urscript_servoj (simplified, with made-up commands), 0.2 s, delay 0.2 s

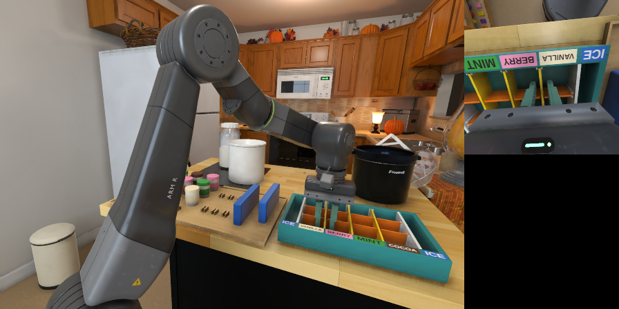R joints -3 31 77 0 72 -28, 568 -40 39, 0 0 -100, -52 85 0, 22. Torso joints 357. Base. Camera 66 -331 337, 56 80 -22, 82 -57 2
servoj([-0.0501, 0.5334, 1.3441, -0.0005, 1.2635, -0.4971])
rq_move(203)
set_torso([0.357])
set_base([0.000, 0.000, 0.0000])

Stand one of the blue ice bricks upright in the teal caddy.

servoj([-0.0502, 0.5123, 1.3084, -0.0009, 1.3204, -0.4973])
set_base([0.000, 0.000, -0.0001])
